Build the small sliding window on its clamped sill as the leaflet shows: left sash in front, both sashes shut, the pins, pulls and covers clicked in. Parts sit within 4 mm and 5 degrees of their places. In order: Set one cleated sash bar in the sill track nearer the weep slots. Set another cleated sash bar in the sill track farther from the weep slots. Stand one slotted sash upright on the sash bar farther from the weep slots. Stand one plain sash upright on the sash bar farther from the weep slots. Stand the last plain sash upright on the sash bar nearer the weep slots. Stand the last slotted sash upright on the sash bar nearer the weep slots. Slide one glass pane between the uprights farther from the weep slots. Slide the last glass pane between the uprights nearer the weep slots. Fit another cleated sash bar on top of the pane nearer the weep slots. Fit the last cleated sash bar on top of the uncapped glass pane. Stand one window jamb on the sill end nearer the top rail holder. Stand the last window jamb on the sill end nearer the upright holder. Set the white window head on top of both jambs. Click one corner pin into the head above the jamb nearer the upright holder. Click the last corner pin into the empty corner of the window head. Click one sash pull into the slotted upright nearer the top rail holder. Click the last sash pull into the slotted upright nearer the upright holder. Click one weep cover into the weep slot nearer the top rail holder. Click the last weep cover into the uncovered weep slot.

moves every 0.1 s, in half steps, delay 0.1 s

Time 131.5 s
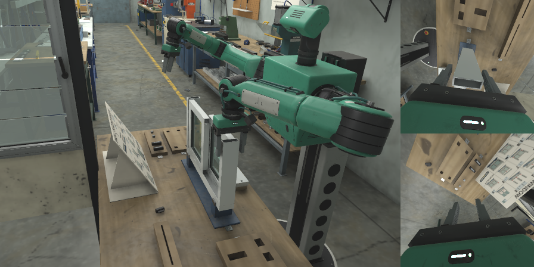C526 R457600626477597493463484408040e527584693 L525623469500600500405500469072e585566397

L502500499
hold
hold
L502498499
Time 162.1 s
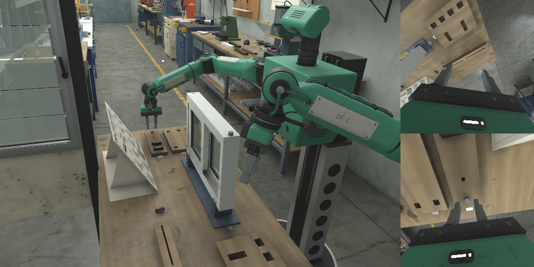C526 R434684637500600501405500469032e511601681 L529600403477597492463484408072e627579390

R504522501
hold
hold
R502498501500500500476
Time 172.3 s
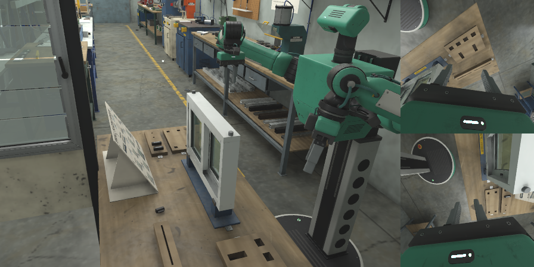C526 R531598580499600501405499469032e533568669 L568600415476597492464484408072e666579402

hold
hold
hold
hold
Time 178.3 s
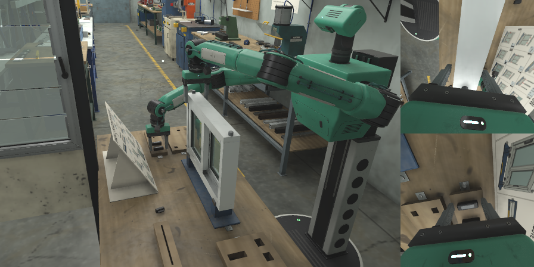C526 R450689589500600502405501469066e521610644 L495613560500600500405500470076e561560492

hold
R504496499
hold
hold
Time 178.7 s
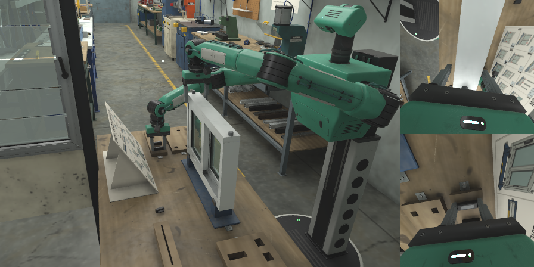C526 R450689589500600502405501469049e521610644 L495613560500600500405500470076e561560492

hold
R502478499
R504456501
R507438512494498500500
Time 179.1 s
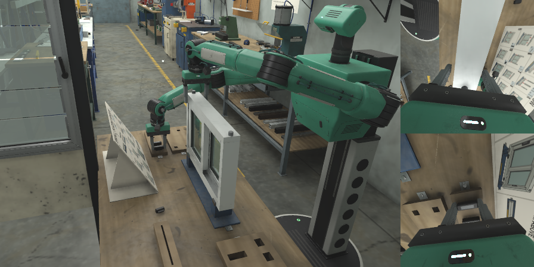C526 R450686589500600502405501469049e521609644 L495613560500600500405500470076e561560492

R511432528487494501500
R522436551476492504500
R533448569468490504500
R542460577464490505500
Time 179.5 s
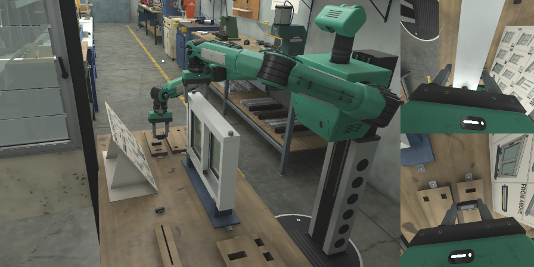C526 R453673596498599490406495466049e524604657 L495613560500600501405500470076e561560492

R549468573463492507500e571498616
R555470566462494511500
R560470561462496511500
R563468558462500513500 L503498497
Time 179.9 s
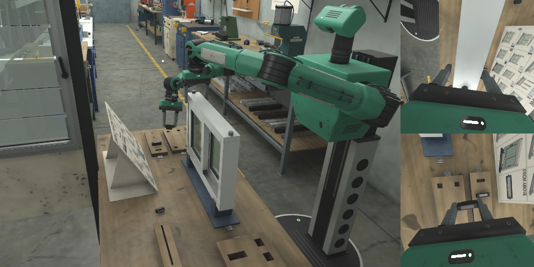C526 R463667612494593463409479464049e539604683 L495613560500600500405500470076e561560492

R564470554463504515500
R564468546465506516500
R565468536466506518500
R564468525468508520500
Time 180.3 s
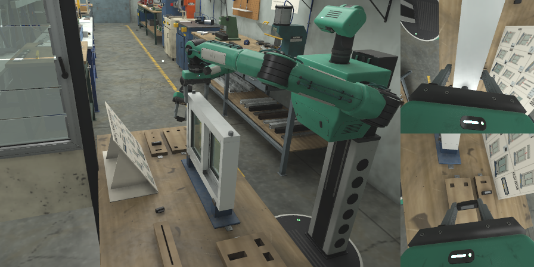C526 R476660622483579441412461474049e561602702 L495613560500600500405500470076e561560492

R562468514471508525500
R562470502472510528500
R560474491476510529500
R556478477482510530500
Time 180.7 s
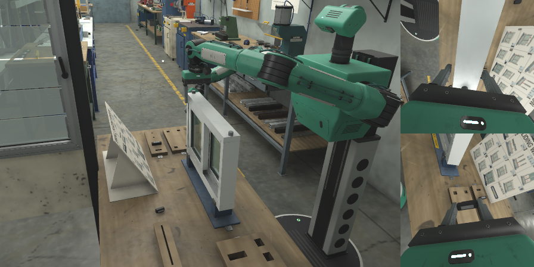C526 R489654625465559427420441490049e580595713 L495613560500600501405500470076e561560492

R550480466485510531500
R540488465491508525500
R526494472497504518500
R517496475501500513500
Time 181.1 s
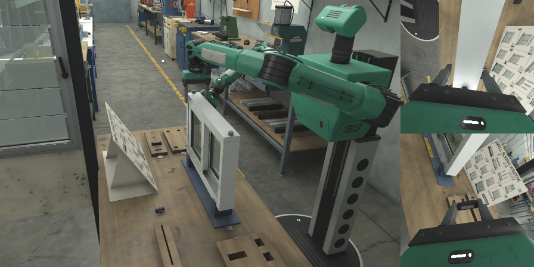C526 R498651618450544425433426501049e590590716 L495613560500600500405500470076e561560492

R515496475501500513500
R517498474499502512500
R517496474499502512500
R518496472501500513500
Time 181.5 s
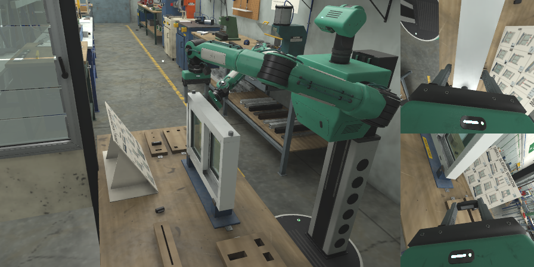C526 R501651613446540426440420501049e590592716 L495613560500600500405500470076e560560492

R519498468503500513500
R520500464503500513500
R519502466503500513500
R519500466503500513500
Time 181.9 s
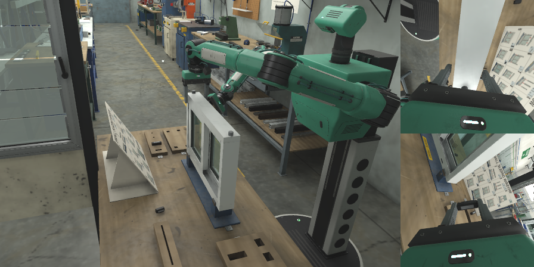C526 R505652607442536426447415500049e588595716 L495613560500600500405500470076e561560492

R520498464505500514500
R525496445505504520500
R532492419507508529500e404498464
R530490409506516533500e377506441
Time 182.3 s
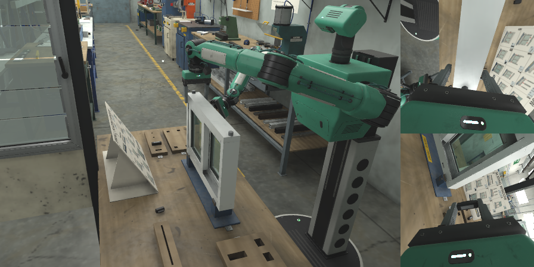C526 R509652597437530429459409498049e581596713 L496613560500600500405500470076e561560492

R519486414506522531500e367520423
R507488425505528526500e365530406
R494482436504532524500
R488480445503534521500
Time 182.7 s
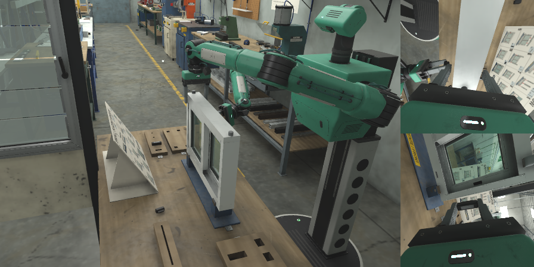C526 R512649580421517441479402499049e554599698 L495613560500600500405500470076e560560492

R487478449503536521500e398536378
R484476452503532521500e416530380
R481476456503528519500e434522389
R474480464502520515500e458514423
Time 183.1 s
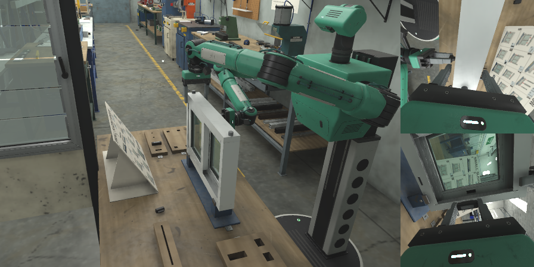C526 R508645569408505461494400501049e533606674 L495613560500600500405500470076e560560492

R470486473501512511500
R477492486
hold
hold
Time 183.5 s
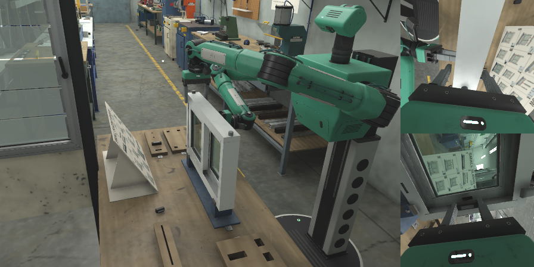C526 R503643564405500469500400500049e527608662 L495613560500600500405500470076e561560492

hold
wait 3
R503498497
hold
hold
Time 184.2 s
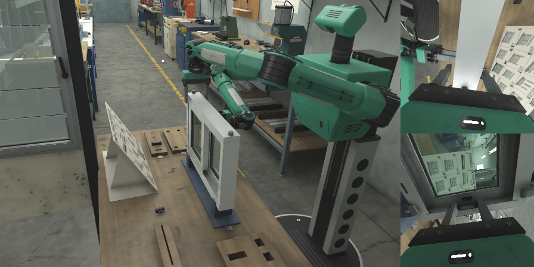C526 R503643564405500469500400500049e527608662 L495613560500600500405500470076e561560492

hold
R493500496 L504498499500500500470
R483500493501500502500
R477498492
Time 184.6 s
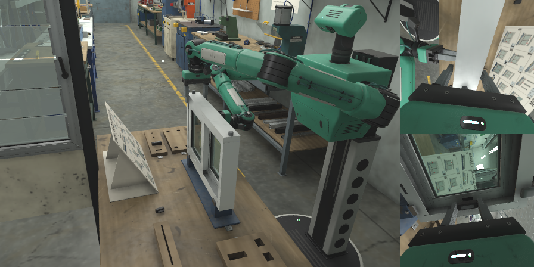C526 R501643564405500469500400500049e527608662 L495613560500600500405500470057e560560492

R480496491
R482496491
R486498492
hold
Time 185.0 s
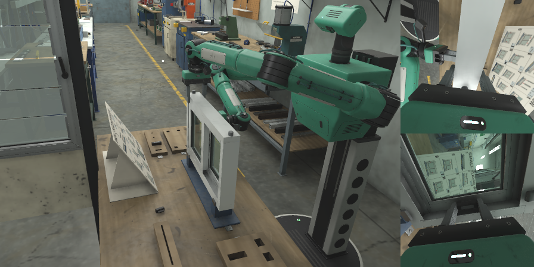C526 R496643562405499469501400499049e526607661 L495613560500600500405500470056e560560492

R501498498
hold
hold
R491498496
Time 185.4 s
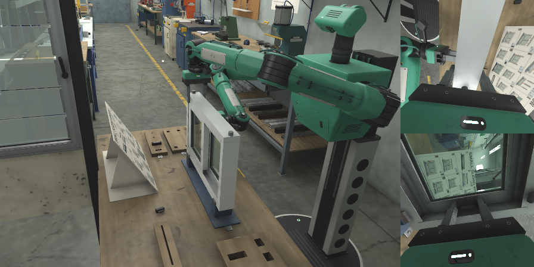C526 R496643562405499469501400499049e526607661 L495613560500600500405500470056e560560492

R481498493 L506498500
R473498491
R466498489500502500500
R466500489 L510500503
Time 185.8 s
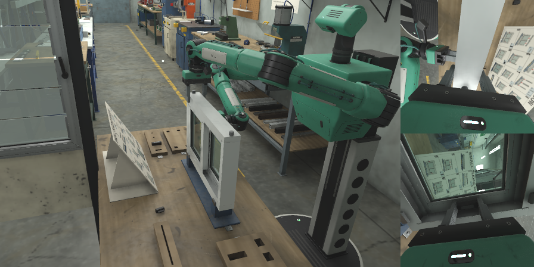C526 R495643562405499468501400499049e526607661 L495613560498600500405498469056e561560492

R470500490 L512500503
R481500493 L510500503
R494500498
R506500502 L508500502
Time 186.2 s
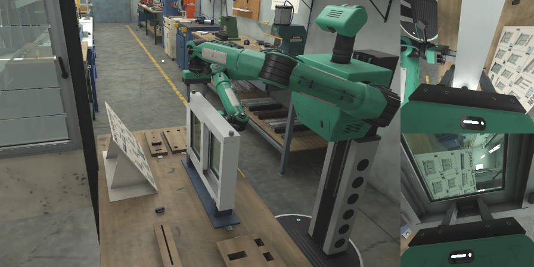C526 R495643561405499469501400499049e526607660 L495613560499600500405499469056e561560492

R514500504 L504498501
R516498502
hold
R508498500
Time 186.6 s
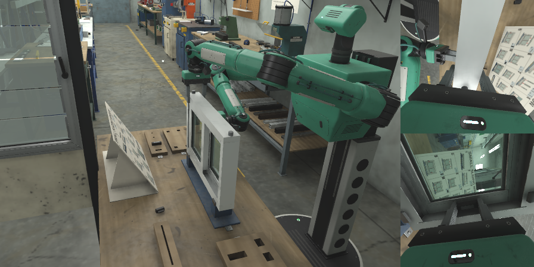C526 R496643562405499469501400500049e526608661 L495613560500600500405500469056e560560492

hold
L502498499500500500520
R504498499
R501498498
R501498498
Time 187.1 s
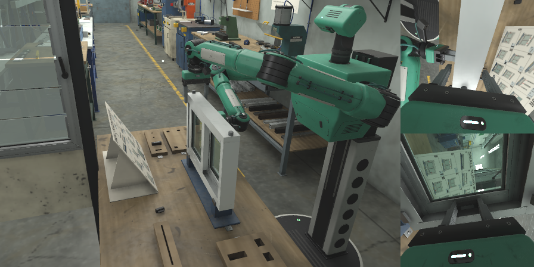C526 R496643562405499469502400500049e526608661 L495613560500600500405500469076e560560492

hold
R499498502
R499498504
hold
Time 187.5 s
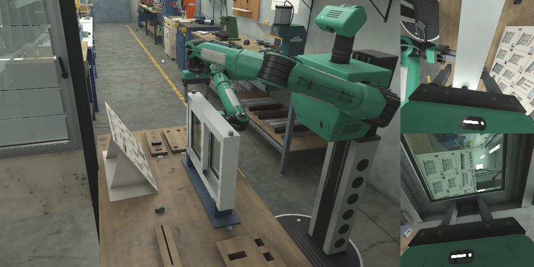C526 R495643562405499469501400500049e526607661 L495613560500600500405500470076e560560492

R501498502502500501515
hold
hold
L505498497
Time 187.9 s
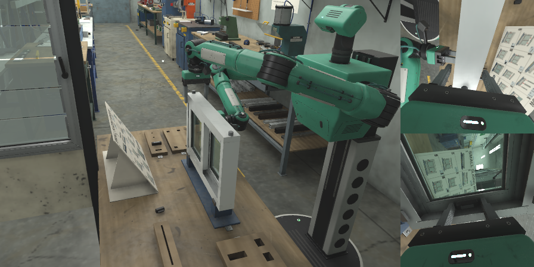C526 R495643563405499469501400499064e527607662 L495613560500600500405500470076e560560492

hold
hold
hold
R523498506 L502480499
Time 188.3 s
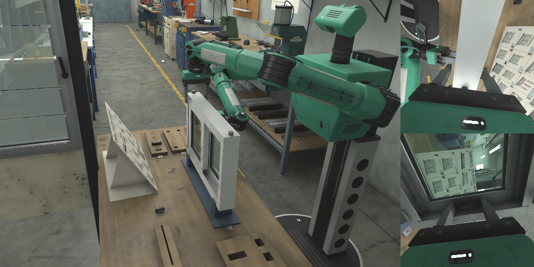C526 R495643562405499469501400499064e527607662 L495613560500600500405500469076e560560492

R544500514e503506503 L502460499
R555502525496502499500e506508510 L504452499
R550504536491504496500 L508456494
R525510554484508492500 L511468474
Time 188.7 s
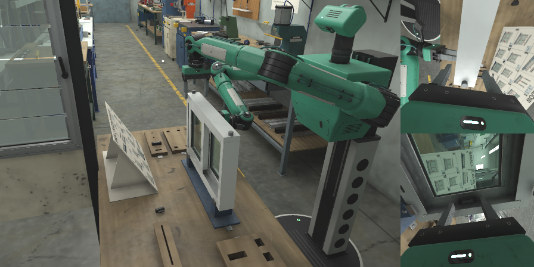C526 R502644565405499469501400500064e527608663 L495607560500600500405500470076e561558493

R495518567476512489503 L517480451e512486454
R470522575470514490500 L528490425e518486426
R459524578468516489500 L535492406e525488407
R451524582466516489500 L537494398e528494402
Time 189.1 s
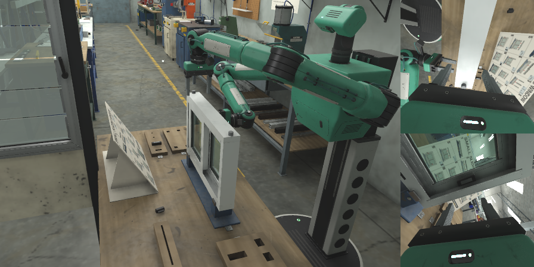C526 R502647579403502476494402517067e534610674 L498602551500600500405500470076e564554484

R448524586466516489500 L537496398500500500500e531498405
R448524588468516487500 L537498398e534502410
R451524584468518487500 L537500400e539504415
R452522578470520488500 L535500398e542506418
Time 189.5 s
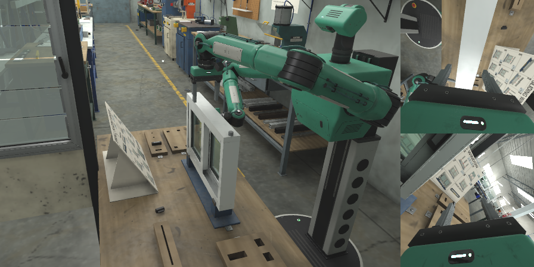C526 R491653597401506487489410541067e544608687 L506602529499600500405499469076e571553462

R454522571470520488500 L533498397e545506423
R459522562471520486500 L533498397e547508425
R462524556473522487500 L533500397e548512430
R464520550473524487500 L533502399e551514433
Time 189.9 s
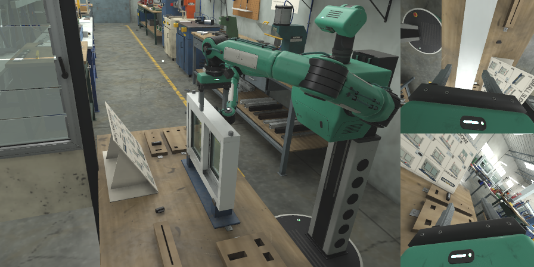C526 R481658612401514499488422562067e550607694 L512602508499600501405499469076e582553445

R466520543473524487500 L533504399e552514437
R467516537473524487500 L533502405e552512443
R471518532473524487500 L531502413
R473516524473524487500 L526502434
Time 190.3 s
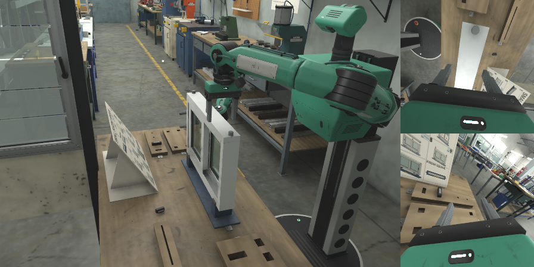C526 R473663622404525512494438578067e551606694 L519603487499600501405499469076e594556431

R475514518474524489500 L518502455
R477514515474524489500 L512502478
R480514511474526487500 L506500493
R482510504474526487500
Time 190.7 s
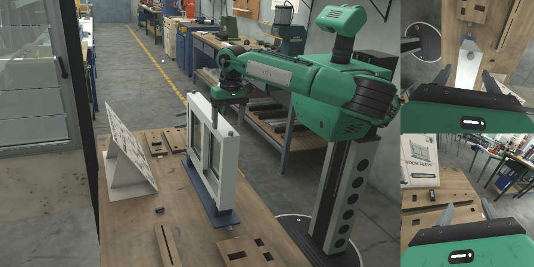C526 R467667627410537523504455589067e549607692 L522603477499600500405500469076e600558424

R485508496476526488500
R486508492477526486500
R487506488477528486500
R487504486476528488500e471502468
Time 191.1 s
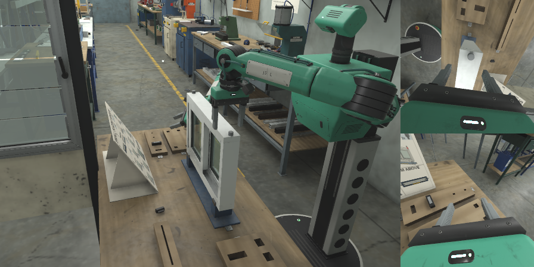C526 R463669627419550531518470594067e545608688 L522603477500600500405500469076e600558424

R488504484478528490500e470500465
R486502484478530490500
R486502482480532489500
R485502477480532489500
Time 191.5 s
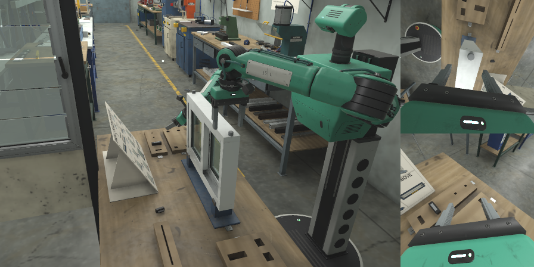C526 R459671624432562538536484592067e539609682 L522603477500600500405500469076e600558424

R484502475482532491500
R484502475483532493500
R484504473483534493500
R483504469483534493500
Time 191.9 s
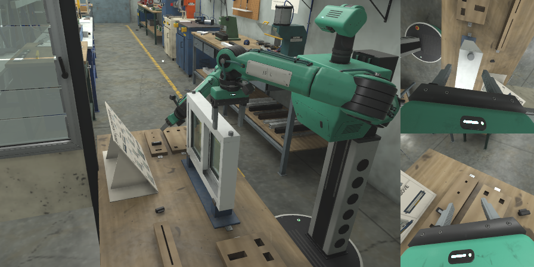C526 R455672619446572543556493582067e533611673 L522603477500600500405500469076e600558424

R482504466485534494500
R481504464487534494500
R481508462489536495500
R482510458489536495500
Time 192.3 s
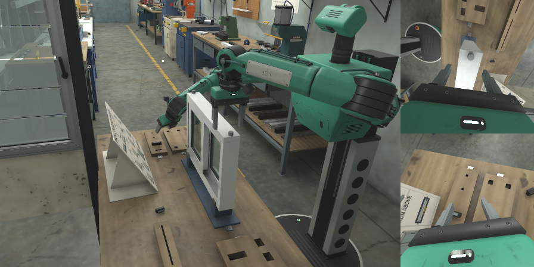C526 R451673612461580546575498566067e527614661 L522603477500600500405500469076e600558424

R485514457488536497500
R487518457490534497500
R490520460492532498500
R494516467494526498500
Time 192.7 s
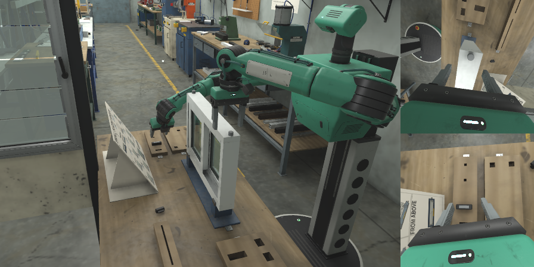C526 R447677604476584548590500544067e523617645 L522603477500600500405500469076e600558424

R497512479496518499500
hold
R502500499500502500500
hold
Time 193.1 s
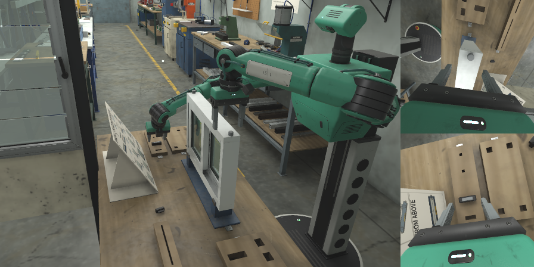C526 R446680598484586548595500531067e521619636 L522603477500600500405500469076e600558424

hold
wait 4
R503498503 L501498502
hold
hold
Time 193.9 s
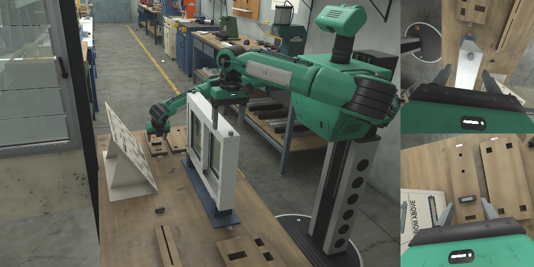C526 R446680599484586549595500531067e521619636 L522603477500600500405500469076e600558424

hold
R500512508 L502510499
R496528514 L501522498
R495536517 L500532500
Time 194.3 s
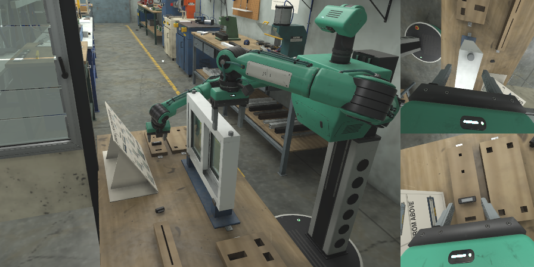C526 R446682600484586549595500531067e521620637 L522605477500600500405500469076e600558424

R495530517 L500534500
R499518512 L502530501
L502524501e496506501
hold
